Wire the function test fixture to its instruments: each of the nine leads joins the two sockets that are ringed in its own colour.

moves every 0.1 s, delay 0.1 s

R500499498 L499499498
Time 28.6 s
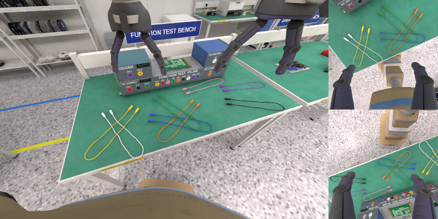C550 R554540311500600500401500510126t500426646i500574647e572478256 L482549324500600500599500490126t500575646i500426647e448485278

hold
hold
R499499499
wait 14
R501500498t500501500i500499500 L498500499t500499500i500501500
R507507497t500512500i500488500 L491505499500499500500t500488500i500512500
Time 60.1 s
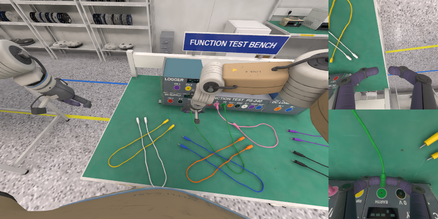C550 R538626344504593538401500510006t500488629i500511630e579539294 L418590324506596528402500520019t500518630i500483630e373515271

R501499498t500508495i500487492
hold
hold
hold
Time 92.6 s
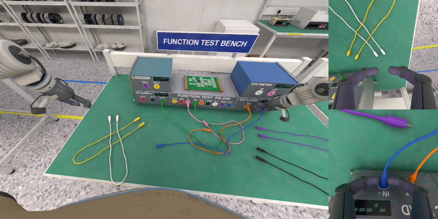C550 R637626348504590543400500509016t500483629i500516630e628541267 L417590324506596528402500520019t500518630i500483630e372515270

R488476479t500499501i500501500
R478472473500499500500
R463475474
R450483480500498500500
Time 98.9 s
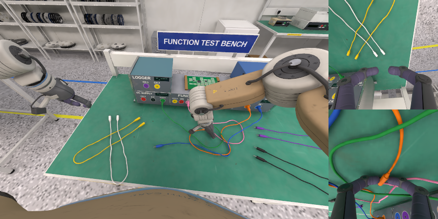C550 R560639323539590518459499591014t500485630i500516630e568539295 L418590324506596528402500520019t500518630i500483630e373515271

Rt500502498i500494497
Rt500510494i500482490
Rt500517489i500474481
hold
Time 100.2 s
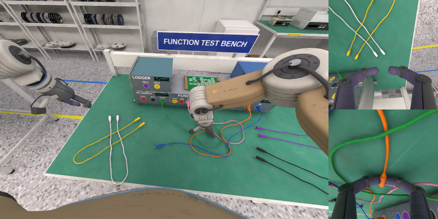C550 R560639323539590518459500591006t500488629i500511629e568539295 L418590324506596528402500520019t500518630i500483630e373515271

R495495495i500486493
R491493493
R488488492
R488482491e490487498
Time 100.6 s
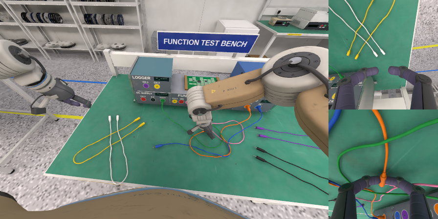C550 R557637321539590518459500591006t500487630i500511630e567538295 L417590324506596528402500520019t500518630i500483630e373515270

R491474493e493480497
R496472496e496476496
R500481498t500510494i500485491
Rt500509495i500486493
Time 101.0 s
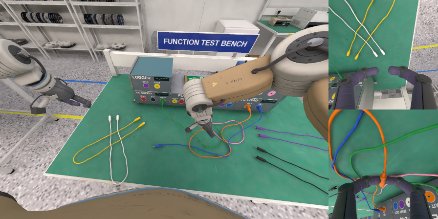C550 R554627319539590518459499591006t500487630i500511630e564530294 L418590324506596528402500520019t500518630i500483630e373515271

R501498499
hold
R500497500
R500492507
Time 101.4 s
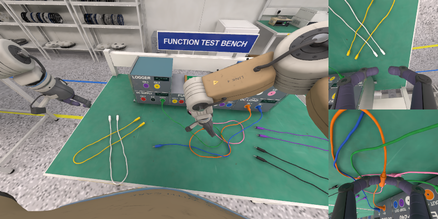C550 R554626319539590518459500591006t500487630i500510630e564528293 L418590324506596528402500520019t500518630i500483630e373515270

R500488513500499501500
R501489513499494503500
R502492510498487505500
R503492510497480507500
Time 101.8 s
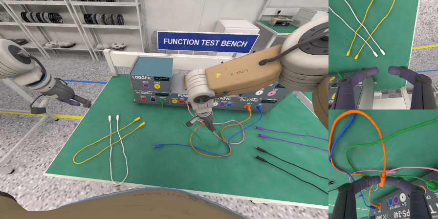C550 R553622324535592519454500589006t500487630i500510630e566526293 L418590324506596528402500520019t500518630i500483630e373515270

R503491512497475509500
R503491515499471510500t500511493i500485491e537487494
R504493516500469510500e540492493
R505496517501469510500t500512492i500482489e545504493
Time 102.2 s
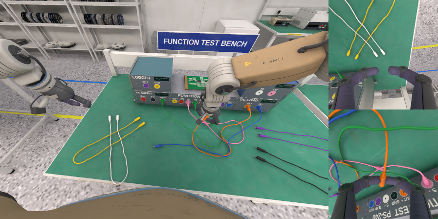C550 R554620329519595525429496570006t500487630i500510630e579521291 L418590324506596528402500520019t500518630i500483630e373515270

R506501517503469509500t500514490i500480486e544513493
R506506516505469509500t500516489i500477484e542520492
R506508514506470508500t500514491i500480487e538522491
R505508511507475507500t500516489i500477484
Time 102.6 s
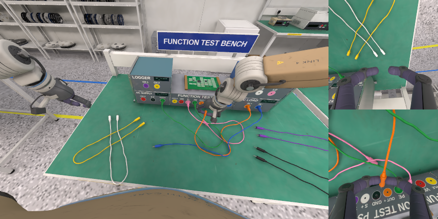C550 R555621338490595531405482527006t500488630i500510630e597525288 L417590324506596528402500520019t500518630i500483630e373515270

R503508509506480505500t500517488i500475482
R502508508505487503500t500519486i500473479
R502508507503493502500t500517487i500475481
R501505503t500514491i500479486e501509501
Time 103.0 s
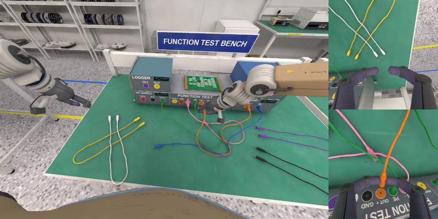C550 R555625342477591534403475501006t500488630i500510630e605531285 L417590324506596528402500520019t500518630i500483630e373515270

Rt500510494i500484491e500506501
R501499499t500509495i500487493
hold
R501498501t500509494i500486492
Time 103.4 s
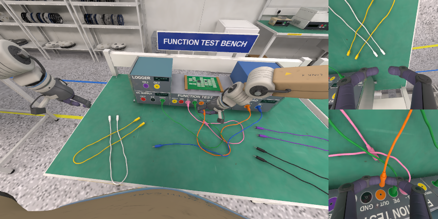C550 R556626343476591534403474500006t500487630i500510630e606533285 L417590324506596528402500520019t500518630i500483630e373515270

R499498507499500500500
R499499514498500500500
R500500516
R501500516
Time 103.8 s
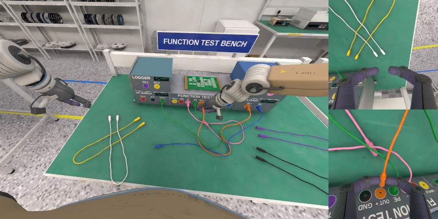C550 R555626348476591532403474500006t500487630i500510630e604534287 L417590324506596528402500520019t500518630i500483630e373515270

R501500512
R502500509
R502500508
R501500507
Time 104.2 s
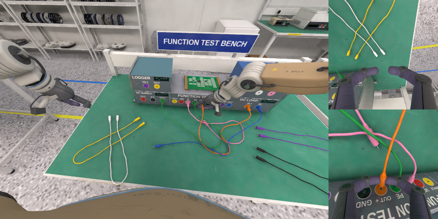C550 R556627353476591532403474500006t500487630i500510630e600536289 L417590324506596528402500520019t500518630i500483630e373515270

R501499506
R501498505
R502498504
R502499504t500511493i500484490
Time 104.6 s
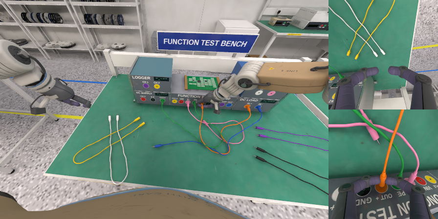C550 R556627356476591532403474500006t500487630i500510630e598537290 L417590324506596528402500520019t500518630i500483630e373515270

R502499505t500513491i500481487
R502498505t500515490i500478485
R502498506t500517489i500476483
R502498506t500518487i500474480
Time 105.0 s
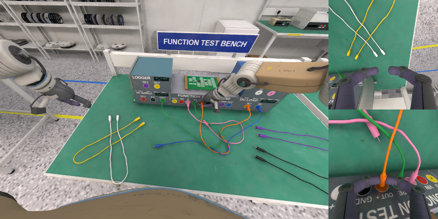C550 R556627357476592532403474500006t500488630i500510630e597537291 L417590325506596528402500520019t500518630i500483630e373515271

R502498506t500519486i500473479
R502498505
R502498507
R502498508
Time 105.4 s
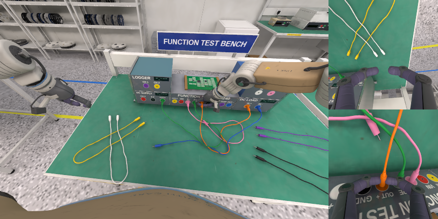C550 R556627358476592532403474500006t500488629i500511630e596538291 L417590325506596528402500520019t500518630i500483630e373515271

hold
R502499507
R502498504
R501497502
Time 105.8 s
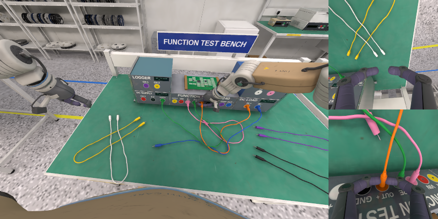C550 R556628359476592532403474500006t500488629i500511629e595538292 L417590325506596528402500520019t500518630i500483630e373515272

R501497501
hold
hold
R502498500t500513491i500479487
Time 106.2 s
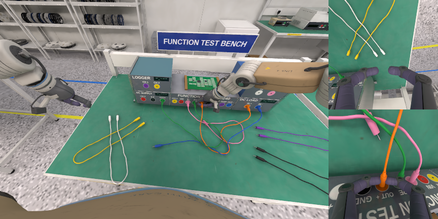C550 R556628358476592532403474500005t500488629i500511629e596538291 L417590325506596528402500520019t500518630i500483630e373515271

R503499499t500504498i500493497
R503499499t500499500i500501500
R503498499t500496500i500502500
R503496498t500494500i500504500
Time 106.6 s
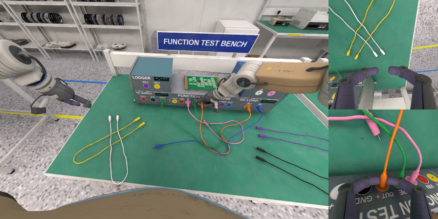C550 R556627358476591533403474500009t500487630i500513630e597538290 L417590325506596528402500520019t500518630i500483630e373515271

R503493496t500495500i500505500
R500489492i500504500
R497485486501499499500
R498478473503497496500i500501501e513478491
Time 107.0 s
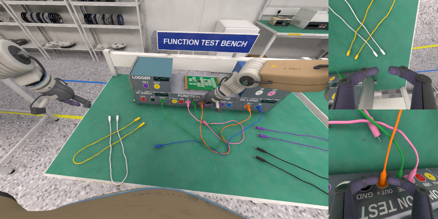C550 R556624356476591533403474500019t500482629i500517630e598536289 L417590324506596528402500520019t500518630i500483630e373515270

R501473461506495492500e517472487
R507480450507494490500e520475484
R512491446508494489500i500499500e518482485
R514505451507494489500e515497490
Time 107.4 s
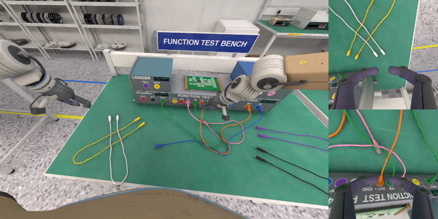C550 R558616339484590540401486491020t500481629i500518631e606525284 L417590324506596528402500520019t500518630i500483630e373515270

R513516462505495491500e512513496
R509522477503497494500
R504521489502498496500
R501513496
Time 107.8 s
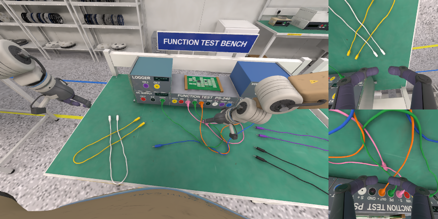C550 R562623326492589546401498485019t500481629i500517631e611528281 L417590324506596528402500520019t500518630i500483630e373515271

R500504498
hold
hold
R501500493500501500500t500499501i500502500
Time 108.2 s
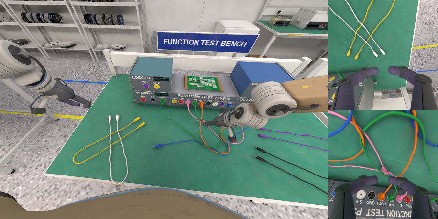C550 R562625325492589546401500484019t500481629i500517631e611530282 L417590324506596528402500520019t500518630i500483630e373515271

R501503486500502500500
R501512480500504500500
R500520479500504500500e500524504
R500523484500503500500e502529503
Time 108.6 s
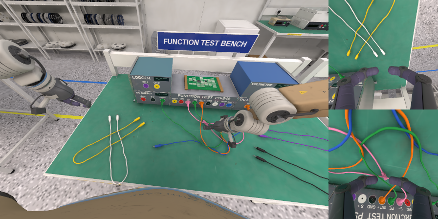C550 R562629320494589546401500488022t500481630i500519631e610532283 L417590324506596528402500520019t500518630i500483630e373515271

R502520491500501500500e502521500
R502514498500499500500
R502508504500497500500
R502503511500495500500
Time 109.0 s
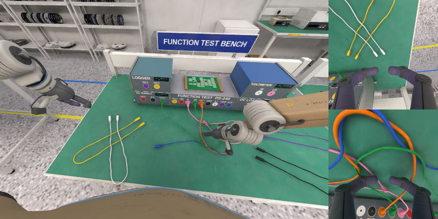C550 R562637317495589546401500488022t500481630i500519631e611541283 L417591324506596528402500520019t500518630i500483630e373515271

R503500515500492500500
R503500517500491500500
R502501516501491501500
R498502515501492501500
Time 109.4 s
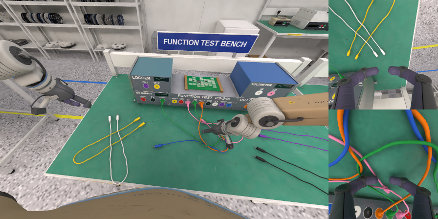C550 R563638324490589545402500478022t500481630i500519631e614542281 L417591324506596528402500520019t500518630i500483630e373515271

R496502515500494500500t500499500
R494501514
R494501512t500498502
R494501510
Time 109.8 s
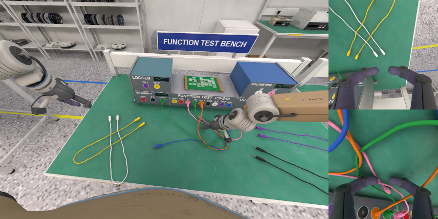C550 R561639330487589544404500471021t500482628i500519631e613543282 L417591325506596528402500520019t500518630i500483630e373515271

R495501507t500498503
R497501504t500497503
hold
Rt500497504
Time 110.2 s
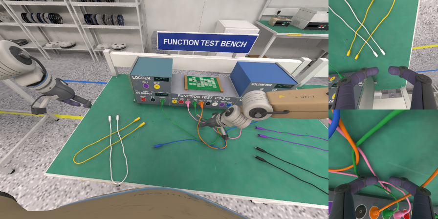C550 R560639333487589544404500471021t500481628i500519631e610543284 L417591325506596528402500520019t500518630i500483630e373515271

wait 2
R500499499t500499501i500498499
R501497499t500504499i500492496
R502496499t500501500i500496499
R504496498t500505498i500491497
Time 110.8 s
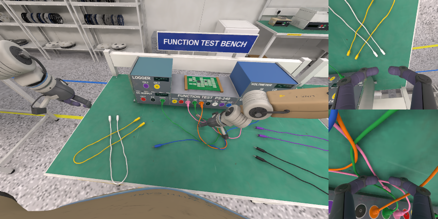C550 R560638333487589544404500471018t500482629i500517629e610543284 L417591325506596528402500520019t500518630i500483630e373515271

R508497496500499501500t500501500i500499501
R511498496500498501500t500499501i500503502
R511499497500497500500
R509500498
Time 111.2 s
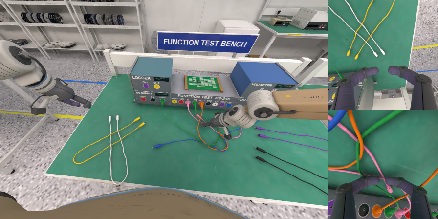C550 R563637332486589544405499470011t500484629i500513629e614543281 L417591324506596528402500520019t500518630i500483630e373515271

R506502498500499500500
R502503499
R501503499
R500502499
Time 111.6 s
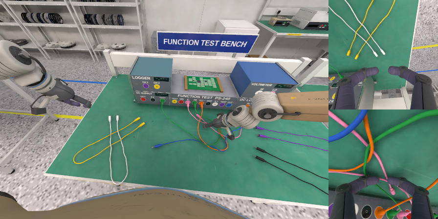C550 R565638332485589543405500468016t500483629i500516630e615543280 L417591324506596528402500520019t500518630i500483630e373515271

Rt500500501
hold
hold
Rt500505501i500495500
hold
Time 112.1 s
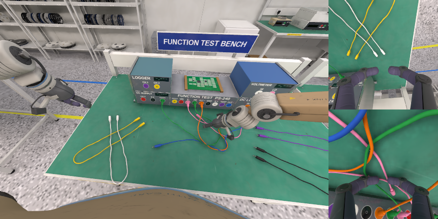C550 R565639332485589544405500468016t500483630i500516630e615543280 L417591324506596528402500520019t500518630i500483630e373515271

R500500498i500495500
Rt500504500i500495500e499498502
Ri500495500
Rt500504500i500495500
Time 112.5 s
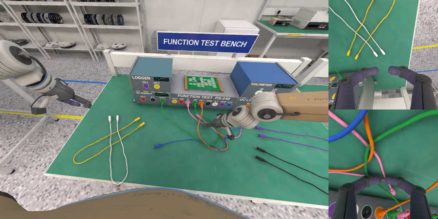C550 R565638332485589544405500468007t500488630i500511631e615543280 L417590324506596528402500520019t500518630i500483630e373515271

R500501498t500504500i500494500
Rt500504500i500494499
Rt500504500i500494499
Rt500499500i500494499
